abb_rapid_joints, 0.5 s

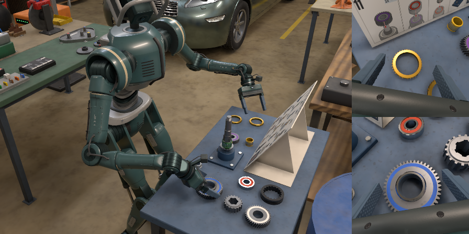R joints 11 36 -13 98 -116 63 -39, 503 -229 830, 46 53 -71, 76 -64 1, 110. L joints 3 46 -2 102 -109 62 -36, 484 319 863, 52 -46 -72, -66 -75 0, 88. Torso joints 416. Base. Camera 894 -1123 1756, -43 72 -54, 86 51 -1
T_ROB_R: MoveAbsJ [10.8,35.7,-12.8,97.7,-116.0,62.9,-39.4], vmax, fine, tool0;
T_ROB_R: g_MoveTo 110.0;
T_ROB_L: MoveAbsJ [2.5,46.2,-1.9,101.9,-108.6,62.0,-35.6], vmax, fine, tool0;
T_ROB_L: g_MoveTo 88.1;
Set_torso [416.0];
Set_base [0.0,0.0,0.0];

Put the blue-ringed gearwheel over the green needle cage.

T_ROB_R: MoveAbsJ [10.4,35.2,-13.2,96.3,-116.0,61.7,-40.7], vmax, fine, tool0;
T_ROB_R: g_MoveTo 92.0;
Set_base [0.0,0.1,0.0];
